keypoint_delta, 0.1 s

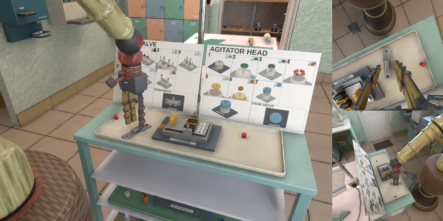R -110 442 738, 0 100 -1, -73 1 69, 44. Camera 494, 0 48 88, 100 1 0

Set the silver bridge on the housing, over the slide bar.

R502512498498501500498500500
